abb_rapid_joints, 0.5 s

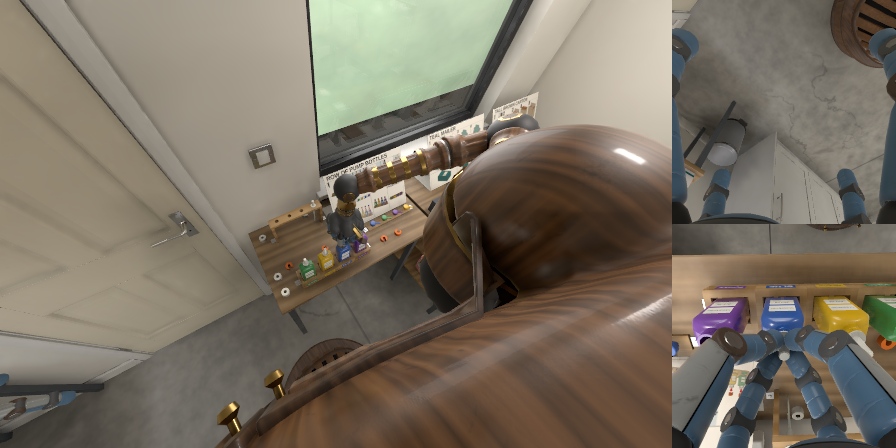R joints 73 84 -122 130 66 -70 22, 444 -323 975, -3 3 -100, 77 64 0, 10, tips 0 -14 180, 14 0 181, 0 16 180, -16 0 179. L joints -74 -66 102 137 81 -115 117, 366 515 1194, 0 0 -100, 0 -100 0, 195, tips 0 110 179, 110 0 179, 0 -110 179, -110 0 179. Torso joints 504. Base. Head -35 55. Camera 93 -40 1737, 47 -33 -82, -57 -82 0
T_ROB_R: MoveAbsJ [73.3,84.2,-121.7,129.8,66.3,-69.6,22.4], vmax, fine, tool0;
T_ROB_R: g_MoveTo 10.3;
T_ROB_R: Set_thumb [0.0,-14.2,180.0];
T_ROB_R: Set_index [14.2,0.2,180.8];
T_ROB_R: Set_middle [0.0,15.7,180.3];
T_ROB_R: Set_ring [-15.7,0.0,179.1];
T_ROB_L: MoveAbsJ [-74.5,-66.0,101.8,137.0,81.1,-115.1,117.0], vmax, fine, tool0;
T_ROB_L: g_MoveTo 195.4;
T_ROB_L: Set_thumb [0.0,109.8,178.8];
T_ROB_L: Set_index [109.8,0.0,178.8];
T_ROB_L: Set_middle [0.0,-109.8,178.8];
T_ROB_L: Set_ring [-109.8,0.0,178.8];
Set_torso [504.0];
Set_base [0.0,0.0,0.0];
Set_head [-34.8,55.2];

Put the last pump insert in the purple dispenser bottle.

T_ROB_R: MoveAbsJ [72.0,86.9,-116.1,129.1,72.7,-71.5,20.6], vmax, fine, tool0;
T_ROB_R: g_MoveTo 44.9;
T_ROB_R: Set_thumb [0.0,-32.5,179.2];
T_ROB_R: Set_index [31.8,0.2,179.6];
T_ROB_R: Set_middle [0.0,32.8,179.2];
T_ROB_R: Set_ring [-34.4,0.0,179.3];
T_ROB_L: MoveAbsJ [-74.5,-66.0,101.8,136.9,81.1,-115.1,117.0], vmax, fine, tool0;
Set_base [0.1,-0.1,0.0];
